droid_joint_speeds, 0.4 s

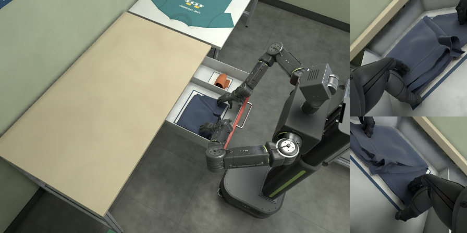R joints 78 52 -118 123 25 -55 89, 426 -154 705, -8 4 -100, 98 17 -7, 66, tips 13 0 105, 18 79 106, 3 79 105, -10 79 102, -23 78 91. L joints 81 35 -118 117 29 -62 99, 442 72 711, -8 -5 -100, -99 14 7, 67, tips 12 1 104, 18 -79 105, 3 -79 105, -11 -79 103, -24 -79 90. Torso joints 622. Base. Camera 339 885 2158, 20 -48 -86, -89 -45 5

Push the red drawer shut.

[0.06, 0.02, 0.00, 0.06, 0.06, -0.03, -0.02, 0.18, 0.000, 0.000, 0.000, 0.000, 0.000, 0.000, 0.000, 0.000, 0.000, 0.000, 0.000, 0.000, 0.000, 0.000, 0.000, 0.05, 0.02, 0.02, 0.05, 0.05, -0.03, -0.02, 0.17, 0.000, 0.000, 0.000, 0.000, 0.000, 0.000, 0.000, 0.000, 0.000, 0.000, 0.000, 0.000, 0.000, 0.000, 0.000, 0.000, 0.000, 0.000, 0.000]
